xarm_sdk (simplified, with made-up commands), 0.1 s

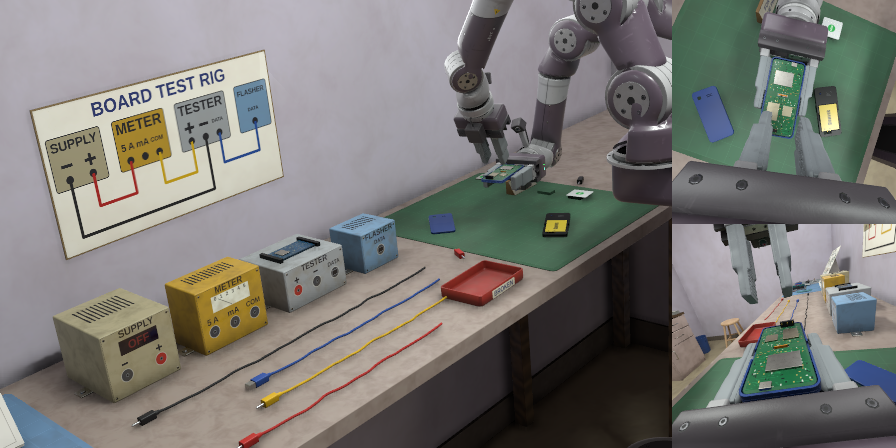R 433 8 99, -3 100 0, 100 3 0, 53. L 426 42 165, 3 -48 -88, -100 -5 0, 28. Base. Camera -438 1610 686, 60 -72 -33, -79 -60 -12
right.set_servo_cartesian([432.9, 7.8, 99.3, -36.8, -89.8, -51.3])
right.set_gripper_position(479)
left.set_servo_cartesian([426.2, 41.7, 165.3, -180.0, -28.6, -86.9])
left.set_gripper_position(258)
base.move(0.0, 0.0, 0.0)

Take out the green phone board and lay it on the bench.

right.set_servo_cartesian([433.0, 7.7, 99.4, -25.3, -89.7, -62.7])
right.set_gripper_position(390)
left.set_servo_cartesian([438.3, 42.1, 152.2, -179.6, -28.5, -88.0])
